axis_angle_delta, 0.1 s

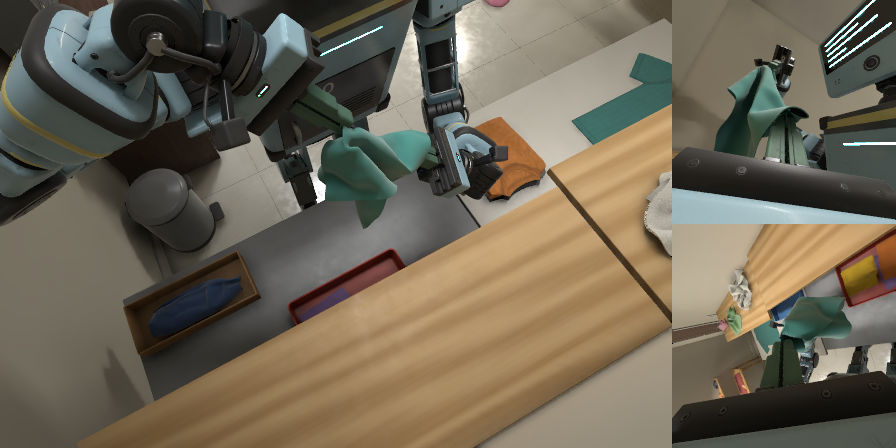R 343 -113 644, 34 61 -72, -14 -72 -67, 2. L 338 4 476, -22 -69 69, -95 32 2, 2. Base. Camera 610 -234 1045, -35 13 -93, 47 88 -6

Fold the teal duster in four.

right position: -0.2 -1.8 -1.1; rotation: 0.34 -0.50 0.79 4.4; gripper: 0.3
left position: -0.2 -0.1 0.4; rotation: 0.85 -0.18 0.50 7.0; gripper: 0.3
base: 0.0 0.0 0.0
